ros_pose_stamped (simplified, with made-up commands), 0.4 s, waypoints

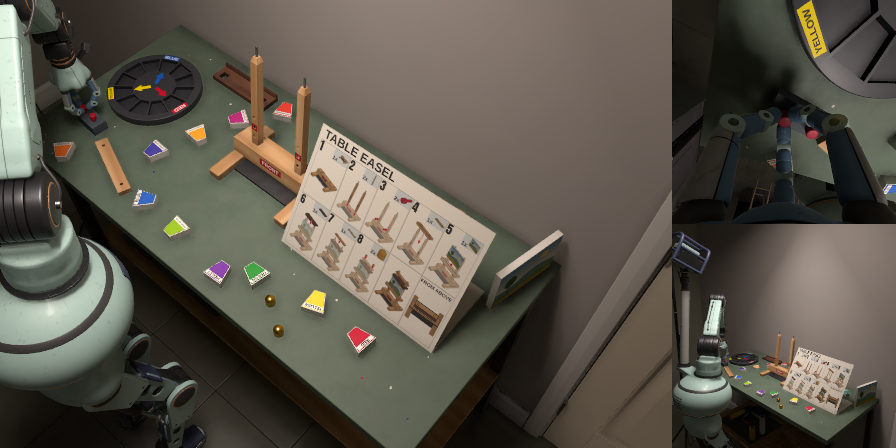R 326 423 49, 0 1 -100, -5 -100 -1, 10, tips 0 -12 146, 12 7 146, -11 6 146. Base. Camera -184 -900 1304, 43 39 -81, 67 -75 0
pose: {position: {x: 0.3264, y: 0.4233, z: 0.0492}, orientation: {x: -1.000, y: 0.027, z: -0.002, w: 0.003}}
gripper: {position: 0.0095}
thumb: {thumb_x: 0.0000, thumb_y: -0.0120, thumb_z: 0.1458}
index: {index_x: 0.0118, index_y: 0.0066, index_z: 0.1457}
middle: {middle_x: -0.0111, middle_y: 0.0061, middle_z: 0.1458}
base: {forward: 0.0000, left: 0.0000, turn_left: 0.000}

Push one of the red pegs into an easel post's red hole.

pose: {position: {x: 0.3335, y: 0.4175, z: 0.0768}, orientation: {x: -1.000, y: 0.022, z: -0.011, w: 0.012}}
gripper: {position: 0.0000}
thumb: {thumb_x: 0.0000, thumb_y: 0.0015, thumb_z: 0.1388}
index: {index_x: -0.0062, index_y: -0.0034, index_z: 0.1337}
middle: {middle_x: 0.0068, middle_y: -0.0038, middle_z: 0.1339}
base: {forward: 0.0001, left: 0.0000, turn_left: 0.000}
